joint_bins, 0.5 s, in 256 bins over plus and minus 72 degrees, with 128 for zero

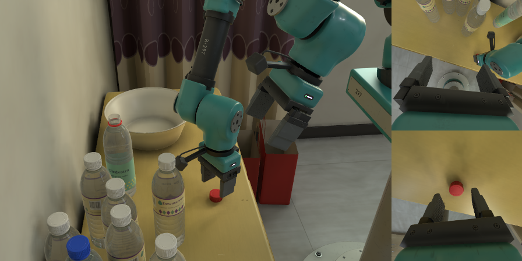R joints -11 69 92 137 -30 21, 568 16 49, 1 0 -100, 50 -87 1, 58. L joints -11 28 123 93 -28 93, 512 166 307, 48 8 -87, 13 -99 -2, 94. Camera 713 745 699, -10 -82 -56, -99 12 0

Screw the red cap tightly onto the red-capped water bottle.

129 132 125 126 129 129 127 128 128 128 128 128 128 255
